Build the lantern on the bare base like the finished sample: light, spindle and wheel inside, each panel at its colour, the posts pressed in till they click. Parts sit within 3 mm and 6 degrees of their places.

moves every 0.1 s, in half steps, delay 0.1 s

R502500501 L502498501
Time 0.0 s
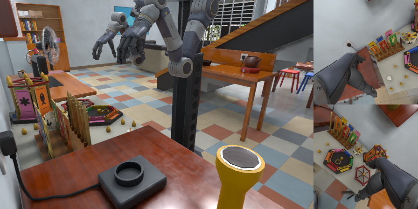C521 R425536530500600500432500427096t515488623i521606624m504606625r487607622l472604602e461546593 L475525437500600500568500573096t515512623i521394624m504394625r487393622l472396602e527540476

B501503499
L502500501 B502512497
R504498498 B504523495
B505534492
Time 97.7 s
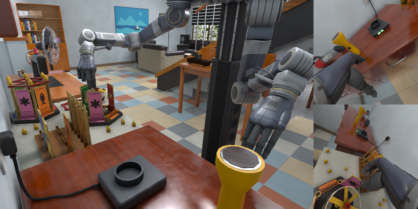C521 R424557458503600493520493402017t515531625i524563625m506563626r490540566l479539559e463516546 L566570359500600500577500564096t515512623i521394624m504394625r487393622l472396602e591559438

R472456458500530500500
R469464450500534500500e478470479
R467474446500536503500
R467484443500536503500
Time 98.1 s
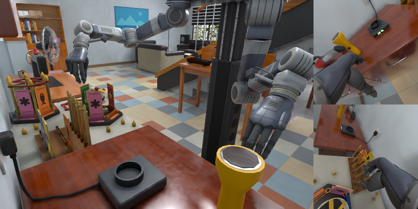C521 R417549448501600493495493400017t515531625i524563625m506564626r490540566l479539559e458510541 L566570359500600500577500564096t515512623i521394624m504394625r487393622l472396602e591559439

R467494440499536502500
R467502440500536500500
R468508442500536500500
R469512440500536503500e484482447
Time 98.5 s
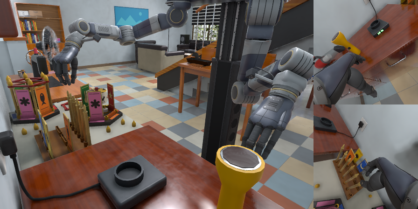C521 R409549434499600493468493405017t515531625i524563625m506564626r490540566l479539559e454507530 L566570359500600500577500564096t515512623i521394624m504394625r487393622l472396602e591559439

R469516440500536503500e485482443
R471518441499536502500e489486438
R473522443499538502500
R473522443502538501500
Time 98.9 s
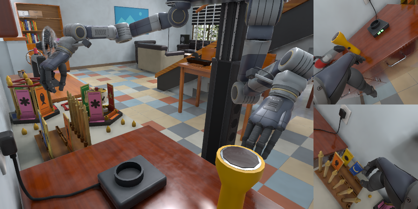C521 R402553421497600494443493418017t515531625i524563625m506564626r490540566l479539559e452504517 L566570359500600500577500564096t515512623i521394624m504394625r487393622l472396602e591559439

R477524444502534501500
R480524446500530503500
R480524452499524502500
R482522459500516500500
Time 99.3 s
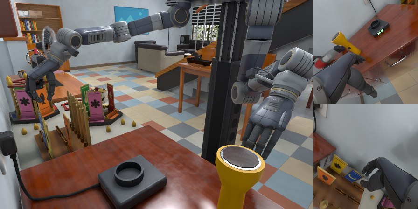C521 R397559408495600495426493433017t515531625i524563625m506564626r490540566l479539559e453503499 L566570359500600500577500564096t515512623i521394624m504394625r487393622l472396602e591559439

R489518473502508501500
R496512483
R500506494
hold
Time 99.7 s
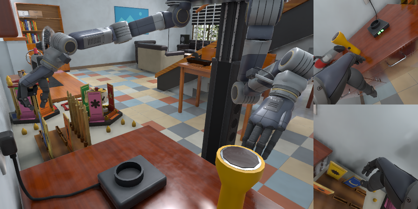C521 R395562404495600496424494436017t515531625i524563625m506564626r490540566l479539559e456503491 L567570359500600500577500564096t515512623i521394624m504394625r487393622l472396602e591559439

hold
hold
R502500501
hold
hold
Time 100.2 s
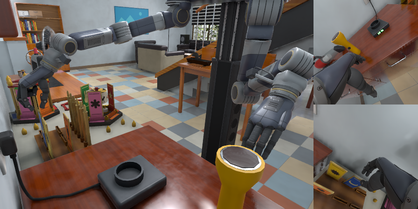C521 R395562404495600496424493436017t515531625i524563625m506564626r490540566l479539559e456503491 L567570359500600500577500564096t515512623i521394624m504394625r487393622l472396602e591559439

hold
R505508504498502499500
R505518504t500506500i500496500m500495500
R505524504500502500500i500495500m500494500
R504524501499502502500t500506500i500495500
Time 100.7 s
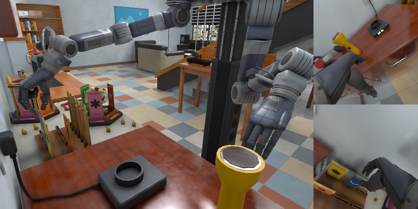C521 R395565404495600496423493436013t515533625i524561625m506561626r490540566l479539559e457505491 L567570359500600500577500564096t515512623i521394624m504394625r487393622l472396602e591559439

R503520503t500506500i500495500m500494500
R502512504t500506500i500495500m500494500
R502504501t500506500i500495500m500494500
Rt500503499i499495500m500498499
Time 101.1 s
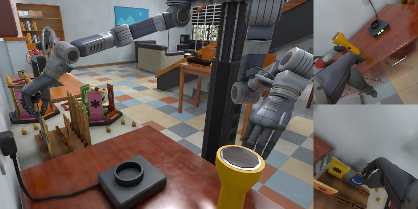C521 R395569404495600495423493437001t515539625i524555626m506555626r490540566l479539559e457507490 L567570359500600500577500564096t515512623i521394624m504394625r487393622l472396602e591559439

Rt501509497i499498499m500497498r500500499
Rt502515494i498496497m500495496r500500497l500500498
Rt502518493i498494497m500493496
Rt502516494i498493497m499492496r500500497l501500497
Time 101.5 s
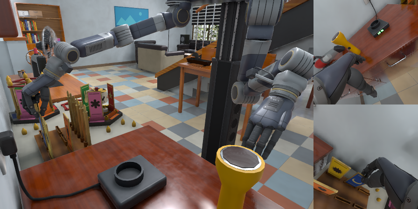C521 R395569404495600495423493437000t515541625i524555626m506555626r490540564l479539558e457507490 L566570359500600500577500564096t515512623i521394624m504394625r487393622l472396602e591559439

R503498503r500500497
Rl501501497
R503492503r500500497
R502482501
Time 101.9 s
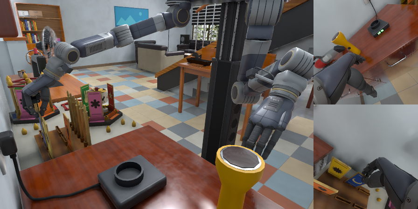C521 R395569404495600495423493437000t515541624i523555626m506555626r490540561l480539555e457507491 L567570359500600500577500564096t515512623i521394624m504394625r487393622l472396602e591559439

R500470503r500500497l500500498e493482502
R500462506
R500458516
R496452533m500492496r499501498l500501499
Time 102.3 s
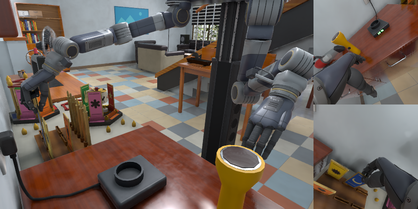C521 R395563404494600495423493437000t515541624i523555626m505555626r491540558l479540553e455503494 L567570359500600500577500564096t515512623i521394624m504394625r487393622l472396602e591559439

R489454556
R485462576
R485474589r500501499l500501499e487496581
R488488597e491498584
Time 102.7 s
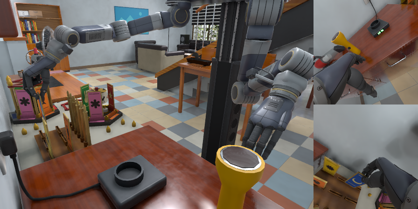C521 R392554418494600495423492437000t515541625i523555626m506555626r490541557l479541552e451501510 L567570359500600500577500564096t515512623i521394624m504394625r487393622l472396602e591559439

R495500598e502508588
R504510598t501514495r500502499e510516587
R514516595500502500500e517518588
R523520593e524522586
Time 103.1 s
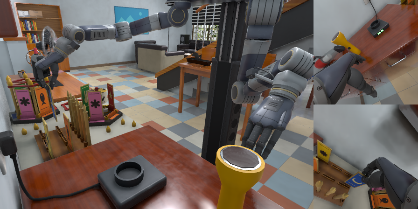C521 R391555440494600495422492437000t515541625i523555626m506555626r490542556l478542551e453504531 L566570359500600500577500564096t515512623i521394624m504394625r487393622l472396602e591559439

R534520587500500500500e531522584
R544518582e538522579
R547516568e537518568
R545514552e533516551
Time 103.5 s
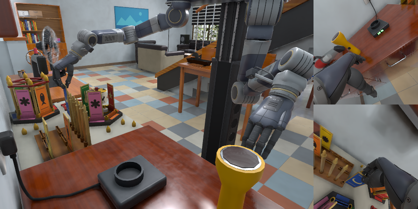C521 R399559459494600494422491438000t515541625i523555625m506555626r490543556l478542551e462509549 L566570359500600500577500564096t515512623i521394624m504394625r487393622l472396602e591559439

R536510535e526512535
R523506519500500500500e516506521
R514502509
R507500504
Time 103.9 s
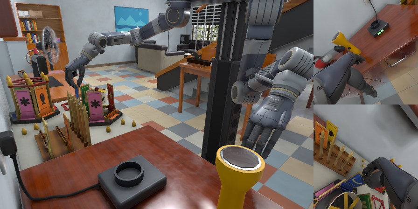C521 R406561465493600494422491438000t515541625i523555625m506555626r490543556l478542551e466511555 L566570359500600500577500564096t515512623i521394624m504394625r487393622l472396602e591559438

hold
hold
R503498500
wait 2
R509500505500498500500
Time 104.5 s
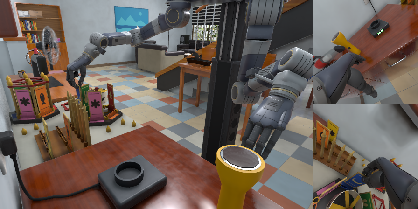C521 R406561466494600495422492438000t515541625i523555625m506555626r490543556l478542551e466511555 L566570359500600500577500564096t515512623i521394624m504394625r487393622l472396602e591559438

R514502509501496498500
R515504510501496498500
R512504508500496500500
R509502505
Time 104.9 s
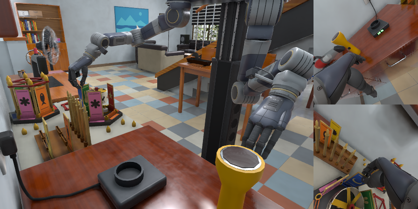C521 R408562467494600495424493436000t515541625i523555625m506555626r490543556l478542551e468511557 L566570359500600500577500564096t515512623i521394624m504394625r487393622l472396602e591559438

R506502502500498500500
R504504501
R502506501
R502508501
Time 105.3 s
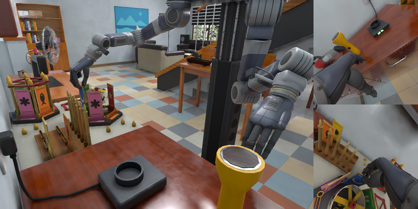C521 R409563468495600495425492435000t515541625i523555625m506555626r490543556l478542551e468512557 L566570359500600500577500564096t515512623i521394624m504394625r487393622l472396602e591559438

R503510500
hold
hold
hold
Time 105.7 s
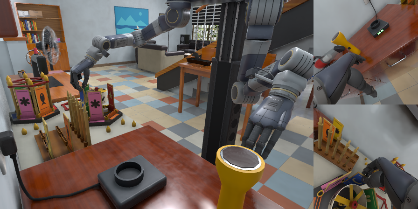C521 R409565468495600495425492435000t515541625i523555625m506555625r490543556l478542551e469513557 L566570359500600500577500564096t515512623i521394624m504394625r487393622l472396602e591559438

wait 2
R502504501500494500500
R500510500500486500500
R500510500500484500500
R503506500500486500500t501511496i499494498m500495498
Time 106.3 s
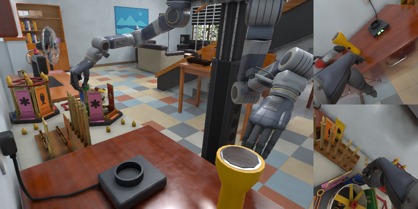C521 R409567468495600494429493430000t515541625i523555626m506555625r490543556l478542551e468512557 L566570359500600500577500564096t515512623i521394624m504394625r487393622l472396602e591559438

R502504501500492500500t500504499i500498499m500498499
Rt500499500i500501500m500501500
R503500500t500498500i500502500m500503500
Rt500497500i499503500m500504500
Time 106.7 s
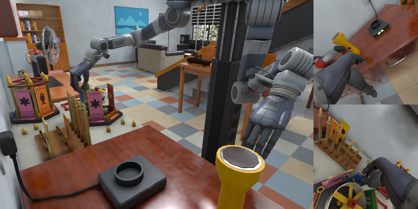C521 R409567468495600494433493426002t515539625i524557626m506555625r490543556l478542551e468512557 L566570359500600500577500564096t515512623i521394624m504394625r487393622l472396602e591559438

Rt500497500m500504500
Ri500502500m500502500
Rt500498500i500499500r500498504l500500503
Rm500499500r500499503l500499503
